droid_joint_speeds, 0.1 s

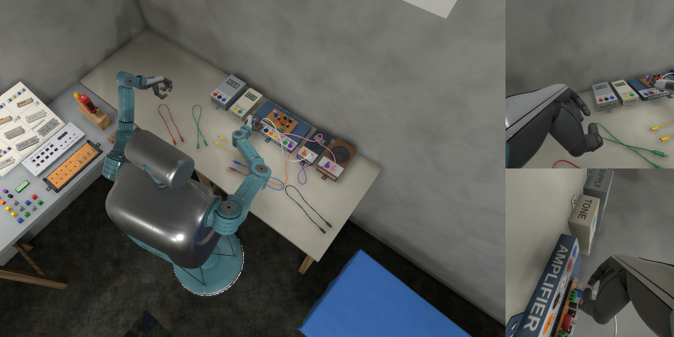R joints 63 6 -86 56 -17 -54 33, 682 -84 81, 64 -59 -49, 73 67 14, 0, tips 19 35 106, 19 56 108, 6 45 63. L joints 41 33 13 94 58 -99 13, 523 355 265, -1 -50 -87, -100 2 0, 9, tips 17 -30 106, 18 -64 108, 6 -43 74. Torso joints 376. Base. Camera -206 -509 1527, 38 22 -90, 44 -90 -3

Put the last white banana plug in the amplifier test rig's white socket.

[0.00, -0.01, 0.00, -0.03, -0.01, 0.02, 0.01, 0.99, -0.010, -0.035, 0.025, -0.010, 0.035, 0.025, 0.000, 0.000, 0.000, 0.00, 0.00, 0.00, 0.00, 0.00, 0.00, 0.00, 0.90, 0.000, 0.000, 0.000, 0.000, 0.000, 0.000, 0.000, 0.000, 0.000, 0.000, 0.000, 0.000, 0.00]
